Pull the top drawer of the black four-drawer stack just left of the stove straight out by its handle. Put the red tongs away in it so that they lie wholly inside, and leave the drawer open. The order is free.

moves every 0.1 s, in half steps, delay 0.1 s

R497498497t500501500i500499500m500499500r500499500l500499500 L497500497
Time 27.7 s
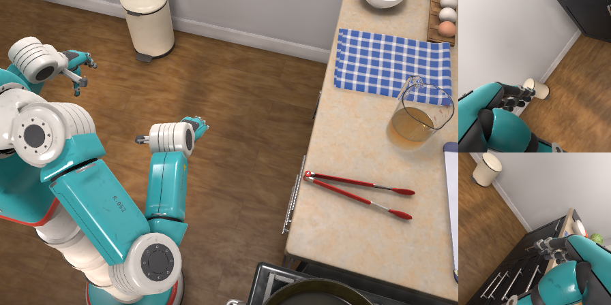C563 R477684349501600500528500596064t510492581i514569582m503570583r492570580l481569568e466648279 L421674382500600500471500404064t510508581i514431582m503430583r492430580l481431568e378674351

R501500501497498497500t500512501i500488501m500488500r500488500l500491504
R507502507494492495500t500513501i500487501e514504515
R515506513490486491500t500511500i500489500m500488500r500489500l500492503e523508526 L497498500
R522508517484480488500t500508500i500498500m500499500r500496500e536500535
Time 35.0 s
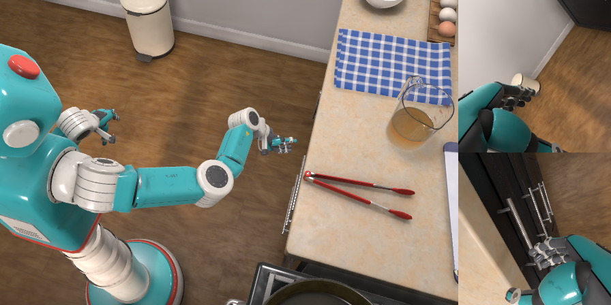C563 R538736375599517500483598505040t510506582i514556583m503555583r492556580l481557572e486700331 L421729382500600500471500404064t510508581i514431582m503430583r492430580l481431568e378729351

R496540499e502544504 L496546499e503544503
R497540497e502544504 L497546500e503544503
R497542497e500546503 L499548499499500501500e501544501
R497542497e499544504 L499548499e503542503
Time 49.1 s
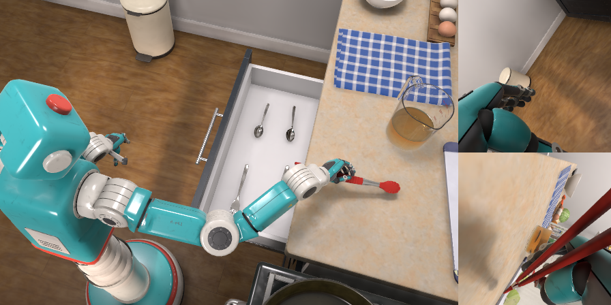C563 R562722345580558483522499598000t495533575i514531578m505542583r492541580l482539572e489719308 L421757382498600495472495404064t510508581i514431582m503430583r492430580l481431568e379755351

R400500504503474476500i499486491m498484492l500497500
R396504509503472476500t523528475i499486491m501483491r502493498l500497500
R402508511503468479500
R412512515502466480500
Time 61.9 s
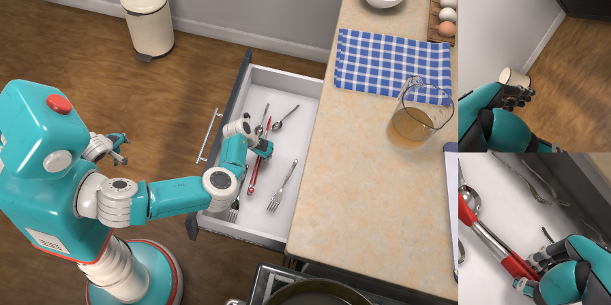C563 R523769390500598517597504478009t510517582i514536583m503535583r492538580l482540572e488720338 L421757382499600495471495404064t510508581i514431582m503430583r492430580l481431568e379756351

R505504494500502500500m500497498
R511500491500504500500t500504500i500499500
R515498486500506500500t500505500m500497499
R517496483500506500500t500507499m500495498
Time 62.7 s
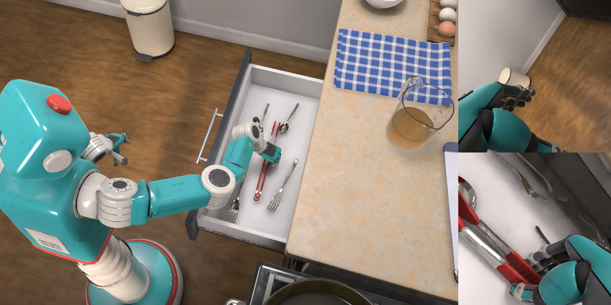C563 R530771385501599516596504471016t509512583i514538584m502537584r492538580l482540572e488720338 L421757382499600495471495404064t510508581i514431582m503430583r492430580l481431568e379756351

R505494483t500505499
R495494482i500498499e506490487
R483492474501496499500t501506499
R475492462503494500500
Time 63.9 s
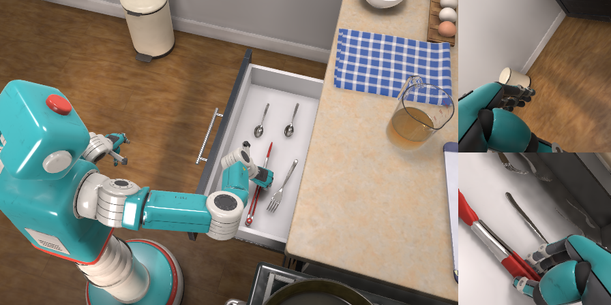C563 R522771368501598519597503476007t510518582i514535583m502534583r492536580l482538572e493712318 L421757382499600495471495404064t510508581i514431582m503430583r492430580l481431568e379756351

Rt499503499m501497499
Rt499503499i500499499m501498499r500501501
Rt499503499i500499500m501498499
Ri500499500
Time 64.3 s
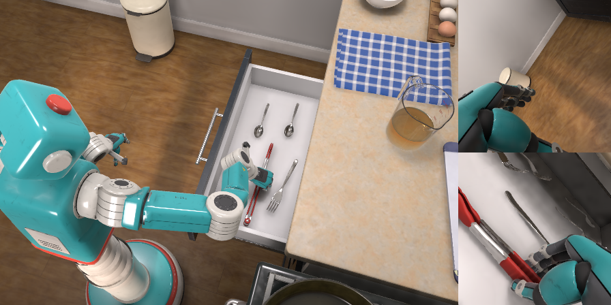C563 R522771367501598519597503476012t510514582i514536583m502535583r492537580l482537572e493712318 L421757382499600495471495404064t510508581i514431582m503430583r492430580l481431568e379756351

Rt499504499m500498499
R499500501
Ri500499500
Rt500505500
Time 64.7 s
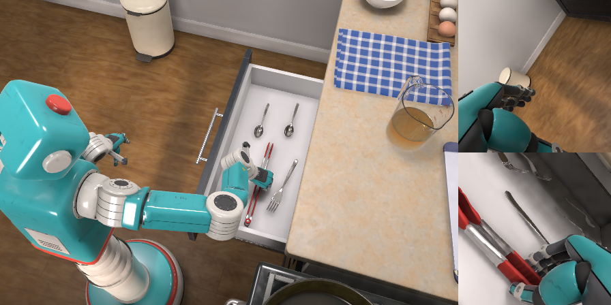C563 R522771368501598519597503476015t509512582i514537583m502535583r492537580l482537572e493712319 L421757382499600495471495404064t510508581i514431582m503430583r492430580l481431568e379756351

Rt501508499i500498499r500499500
Rt501514497i500495498m501496498l500499500
Rt500508499i500498499m500498499
Rt500499500i500501500m499500500r500501500l500501500
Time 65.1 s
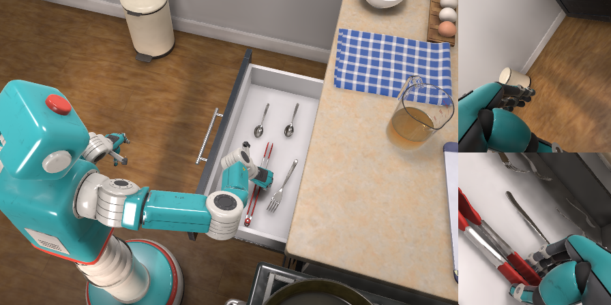C563 R522772368501598519597503476012t510514582i514536583m503535583r492536580l482537572e493712319 L421757382499600495471495404064t510508581i514431582m503430583r492430580l481431568e379756351

Rt500494500i500503500m499503500r500503500l500503500
Rt500494500i500505500m500505500r500506500l500505500
Rt500493499i500515499m500515499r500511500l500516500
Rt501484498i499529498m500527498r500522500l500525498
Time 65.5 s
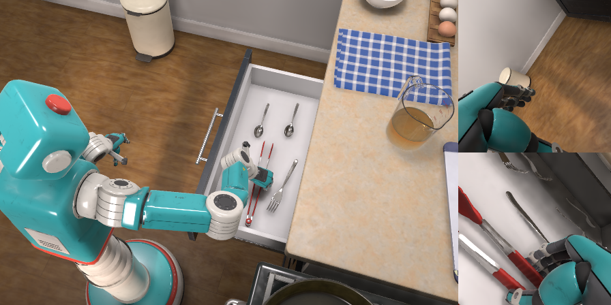C563 R522771368501598519597503476028t509503582i514541583m502540583r492540580l482540572e493712319 L421757382499600495471495404064t510508581i514431582m503430583r492430580l481431568e379756351

Rt501485497i499530496m501527497l499519498
Rt501488497i499524495m502524495r500515500l500511498
Rt500501500i500503499m501506499r500508499l500504498
Rt500508502i500494502m500497501l500503499
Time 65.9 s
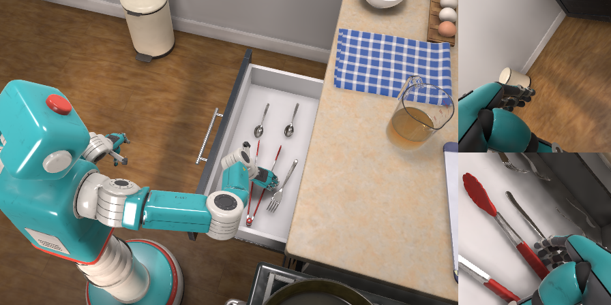C563 R522772368501598519597503476064t510487579i513573579m503571580r492562581l482562571e493712319 L421757382499600495471495404064t510508581i514431582m503430583r492430580l481431568e379756351

R497488497t500510503i500491503m500493503
R497472497
R497452500m500498501
R497432503
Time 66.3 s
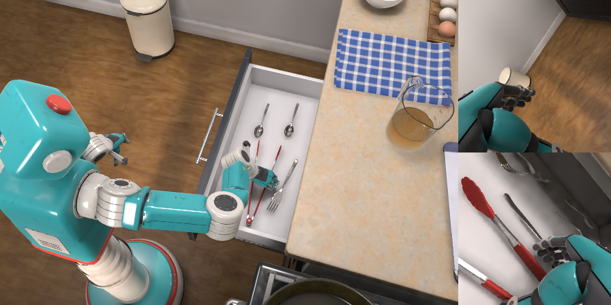C563 R522768368501598519597503476058t510497582i513565582m503565582r492565580l482564570e493710317 L421757382499600495471495404064t510508581i514431582m503430583r492430580l481431568e379756351

R497416516
R496406531
R494404543
R493410547
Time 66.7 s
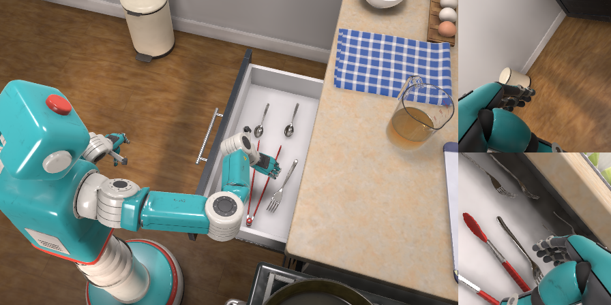C563 R522750372501598519597503476057t510497582i513564582m503564583r492565580l482564570e493707319 L421757382499600495471495404064t510508581i514431582m503430583r492430580l481431568e379756351

R493426542
R493444532
R497464519
R498482506
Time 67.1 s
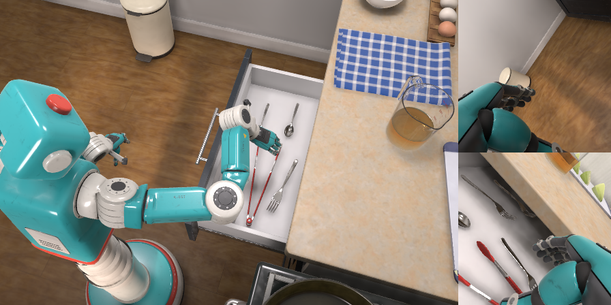C563 R521736380501598519597504476057t510497582i513564582m503564583r492565580l482564570e493708326 L421757382499600495471495404064t510508581i514431582m503430583r492430580l481431568e379756351

R497494500
hold
hold
hold
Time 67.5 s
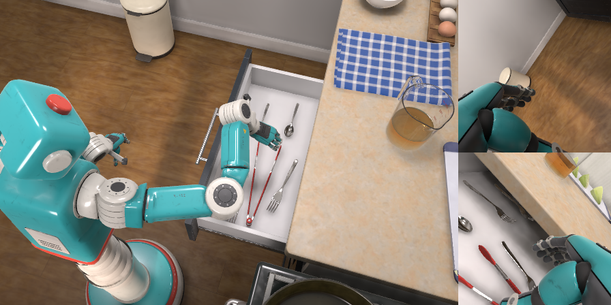C563 R521735381501598519597503476057t510497582i513564582m503564583r492565580l482564570e493708326 L421757382499600495471495404064t510508581i514431582m503430583r492430580l481431568e379756351

hold
hold
hold
hold
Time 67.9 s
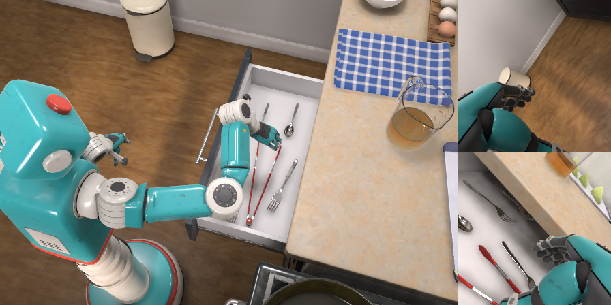C563 R521735381501598519597503476057t510497582i513564582m503564583r492565580l482564570e493708326 L421757382499600495471495404064t510508581i514431582m503430583r492430580l481431568e379756351

hold
hold
hold
hold
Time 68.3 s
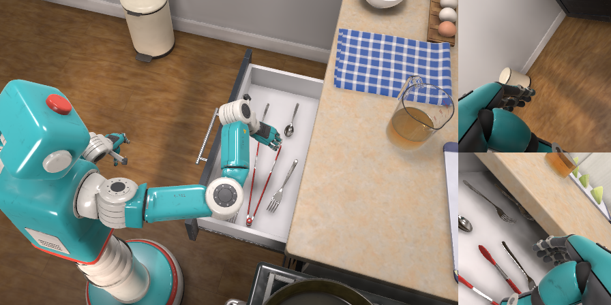C563 R521735381501598519597503476057t510497582i513564582m503564583r492565580l482564570e493708326 L421757382499600495471495404064t510508581i514431582m503430583r492430580l481431568e379756351

done
